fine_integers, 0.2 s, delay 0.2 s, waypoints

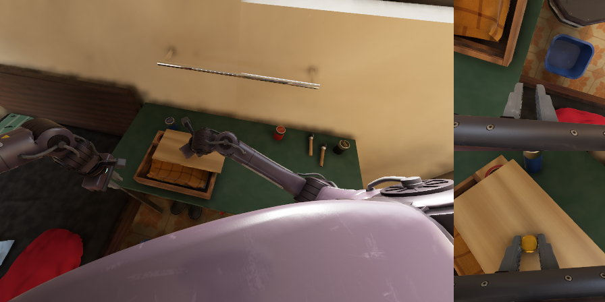R 537 20 97, 51 25 -82, 44 -90 0, 23. L 446 303 117, 0 0 -100, -96 29 0, 18. Base. Camera 121 -17 723, 49 -14 -86, -27 -96 0
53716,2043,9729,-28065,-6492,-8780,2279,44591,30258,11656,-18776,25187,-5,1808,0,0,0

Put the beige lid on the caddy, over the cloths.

48888,8590,9432,-27993,-6361,-8830,0,44534,30183,11671,-18742,25112,-64,1808,-1,7,5
